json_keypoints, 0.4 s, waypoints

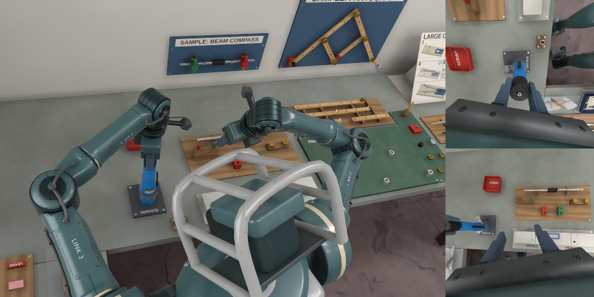R 409 -236 276, 45 -1 -89, -2 -100 1, 60. L 477 -30 210, 0 0 -100, -87 49 0, 33. Base. Camera -164 316 1112, 49 -45 -74, -52 -84 17
{"right": {"points": [354.4, -234.4, 383.1, 409.6, -196.2, 276.0, 408.3, -276.2, 276.6]}, "left": {"points": [477.6, -29.6, 330.0, 454.4, -16.6, 210.0, 500.5, -42.4, 209.9]}, "base": [0.0, 0.0, 0.000]}

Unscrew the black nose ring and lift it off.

{"right": {"points": [354.2, -234.2, 383.2, 409.4, -196.0, 276.0, 408.1, -276.0, 276.7]}, "left": {"points": [476.5, -29.6, 331.1, 467.7, -32.7, 211.0, 486.3, -25.0, 211.1]}}
